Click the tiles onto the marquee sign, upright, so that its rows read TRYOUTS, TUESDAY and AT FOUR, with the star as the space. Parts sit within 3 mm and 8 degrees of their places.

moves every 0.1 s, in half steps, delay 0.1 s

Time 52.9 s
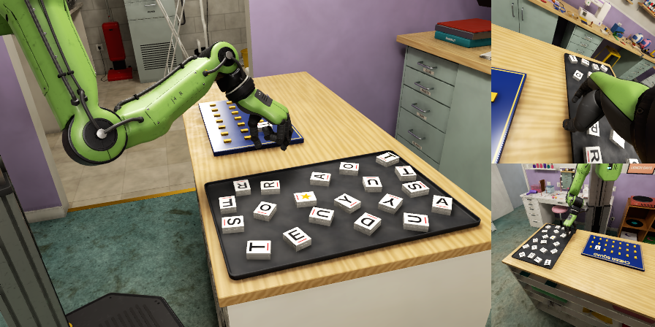C528 R508597452497599511597505478027t515518624i515576625m506544574r490540566e433563400

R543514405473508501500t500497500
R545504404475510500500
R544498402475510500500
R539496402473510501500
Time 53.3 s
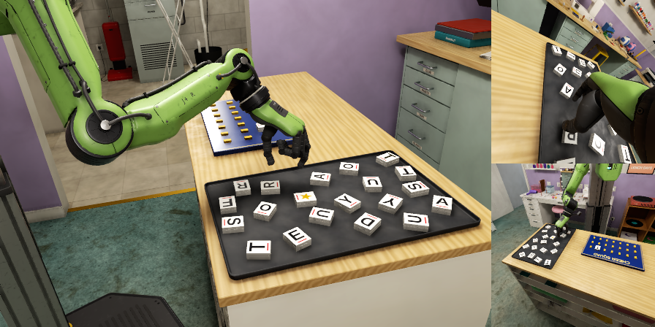C528 R517600432496600492596501470032t515515624i515579625m506544574r490540566e440557392

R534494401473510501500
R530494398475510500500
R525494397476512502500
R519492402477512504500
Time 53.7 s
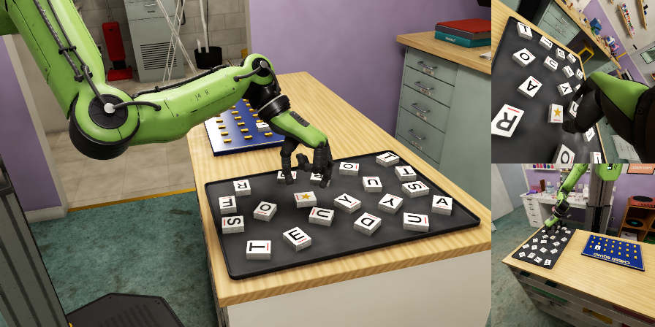C528 R523599413494597476593497465032t515515624i515579625m506544574r490540566e444551386

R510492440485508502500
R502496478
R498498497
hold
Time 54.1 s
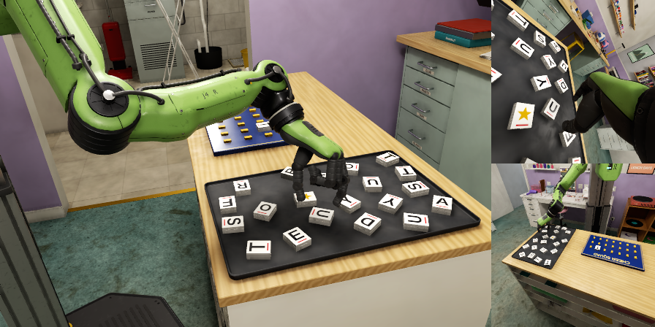C528 R526598399491594466591494459032t515515624i515579625m506544574r490540566e447547382

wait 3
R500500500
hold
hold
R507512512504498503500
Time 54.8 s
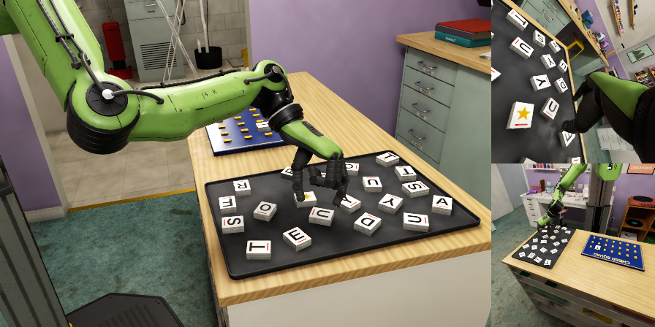C528 R526598399491594466591494460032t515515624i515579625m506544574r490540566e447547382

R513526523507498505500
R511532524507498505500
R508530518506498503500
R505528509505498502500
